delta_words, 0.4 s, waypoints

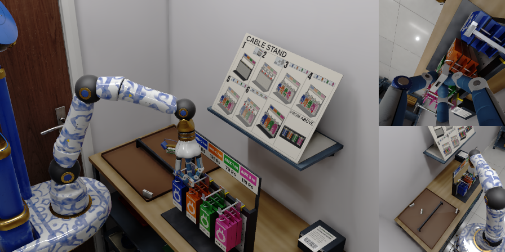R 7 1031 1271, 8 97 -23, 81 7 58, 7, tips 0 -16 146, 7 6 143, -6 6 144. Base. Camera 1290, 0 54 84, 100 0 0

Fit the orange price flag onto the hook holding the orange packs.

R right 2 down 11 away 1 tipaway 0 close 7t500502499i499499499m501499499
